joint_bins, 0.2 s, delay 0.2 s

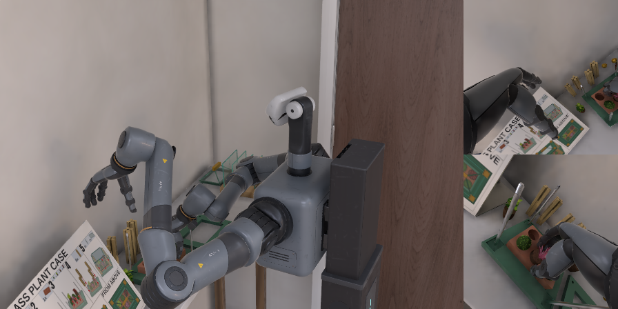R joints 62 31 -74 125 30 -90 81, 439 98 59, 1 0 -100, 94 33 1, 42, tips 16 18 124, 26 76 124, 6 76 125, -13 40 66. L joints 24 85 20 133 88 -99 48, 449 300 332, 0 0 -100, -100 0 0, 96, tips 17 13 122, 29 -106 123, 6 -107 125, -18 -107 121. Torso joints 574. Camera -452 1290 1015, 44 -81 -39, -88 -47 -3

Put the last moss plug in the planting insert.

135 131 146 135 145 116 122 111 128 128 128 128 128 128 128 128 128 128 128 128 128 128 128 128 128 128 128 255 128 128 128 128 128 128 128 128 128 128 128 128 128
